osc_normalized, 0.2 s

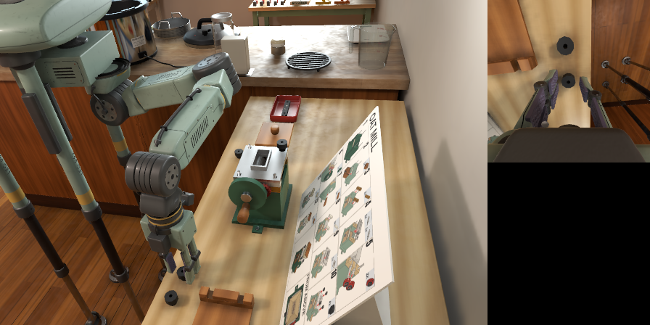R 512 -458 35, -1 0 -100, -97 23 1, 38. Base. Camera 750 -908 645, -15 79 -60, 99 12 -9

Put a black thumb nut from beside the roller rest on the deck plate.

[0.000, -0.001, -0.003, 0.000, 0.000, 0.000, 0.76, 0.000, 0.000, 0.000]
